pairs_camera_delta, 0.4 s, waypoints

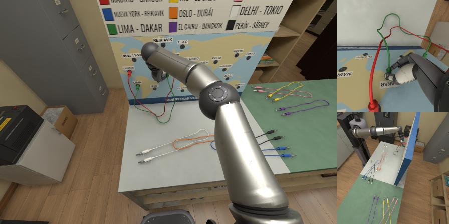R -8 -184 654, 52 -30 80, -50 66 56, 3, tips 15 29 104, 13 51 105, 5 38 53, -8 37 46. Base. Head -6 49. Camera 590, 0 -66 -75

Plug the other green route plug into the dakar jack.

position x=+0 y=+1 z=-1 rotation rx=+0.4 ry=-0.1 rz=-0.3 grip=+6 thumb thumb_x=+2 thumb_y=-5 thumb_z=+0 index index_x=+0 index_y=+6 index_z=+0 middle middle_x=+0 middle_y=+0 middle_z=+0 ring ring_x=+0 ring_y=+0 ring_z=+0 | base forward=+0 left=+1 turn_left=+0.0
